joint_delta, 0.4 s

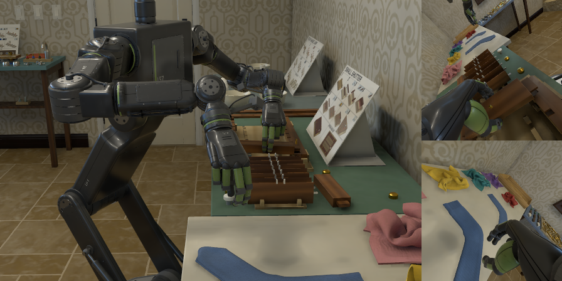R joints 74 63 -75 100 -133 82 -103, 537 -399 155, 0 0 -100, 77 -64 0, 32, tips 15 24 124, 24 70 125, 6 70 125, -10 40 67, -21 39 59. L joints 12 58 -24 128 71 -67 -16, 339 188 66, -5 -2 -100, -49 87 1, 44, tips 16 -17 124, 24 -76 125, 7 -76 125, -10 -43 56, -22 -41 51. Torso joints 436. Base. Camera 1007 -1282 588, -49 82 -30, 86 51 -2

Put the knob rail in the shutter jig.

R500500500500500500500501t500500500i500500500m500500500r500500500l499500500 L502497497491494502491485t503468491i498517496m499516495r500501500l501501501 B500500500
